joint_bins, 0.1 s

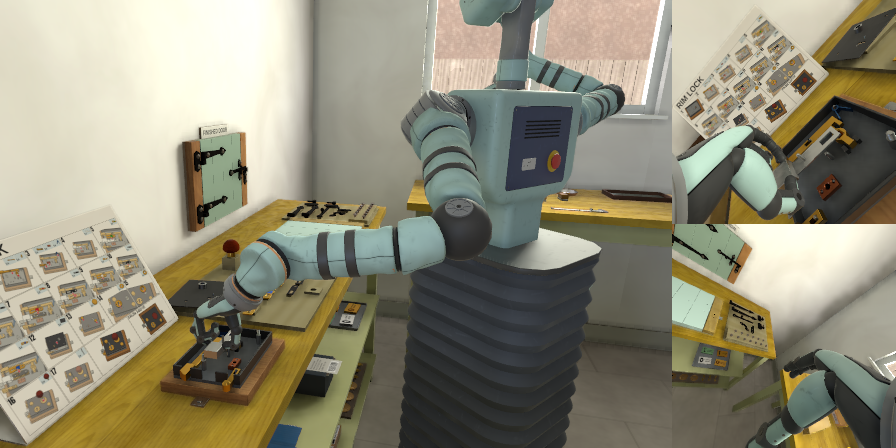R joints -13 98 42 114 122 -94 55, 364 -424 416, 0 0 -100, 100 0 0, 81, tips 13 -10 103, 18 89 104, 3 90 105. L joints -53 36 45 98 77 -48 9, 52 679 59, 3 2 -100, -74 -67 -4, 11, tips 14 -23 91, 16 -54 92, 5 -38 52. Torso joints 390. Base. Camera -632 953 478, 77 -59 -27, -60 -80 2

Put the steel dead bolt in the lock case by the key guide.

128 128 128 128 128 128 128 255 128 128 128 128 128 128 128 128 128 130 128 127 122 131 130 121 0 128 128 128 128 128 128 128 128 128 128 128 128 128
